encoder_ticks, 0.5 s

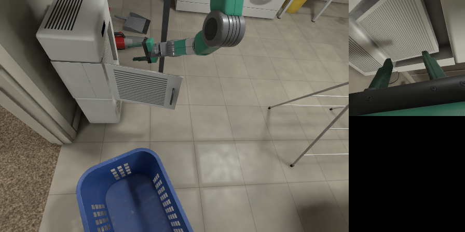R joints 82 -45 -12 93 85 -51 -24, 284 -27 485, 92 -18 -35, 29 -28 92, 60. Torso joints 99. Base. Camera 198 710 1128, -14 -49 -86, -99 6 13
2980,1535,1912,3106,3020,1470,1773,60,99,0,0,2048

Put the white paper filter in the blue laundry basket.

2918,1599,1841,3144,2911,1479,1777,60,99,0,0,2048
